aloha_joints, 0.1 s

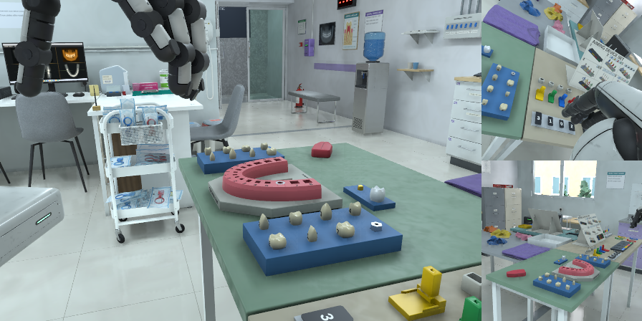R joints 32 -16 114 8 60 -58, 493 -166 281, 1 0 -100, 100 0 1, 136, tips 21 -16 175, 30 148 177, 6 149 178, -18 150 173, -40 147 146. Torso joints 461. Base. Camera 663 -503 301, -12 95 -28, 99 12 -2
[0.554, -0.272, 1.991, 0.139, 1.047, -1.011, 1.00, 0.021, -0.016, 0.175, 0.030, 0.148, 0.177, 0.006, 0.149, 0.178, -0.018, 0.150, 0.173, -0.040, 0.147, 0.146, 0.461, 0.000, 0.000, 0.000]

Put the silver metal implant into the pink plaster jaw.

[0.551, -0.269, 1.989, 0.134, 1.047, -1.006, 1.00, 0.021, -0.015, 0.175, 0.030, 0.148, 0.177, 0.006, 0.149, 0.178, -0.018, 0.150, 0.173, -0.040, 0.147, 0.146, 0.461, 0.036, 0.015, 0.001]
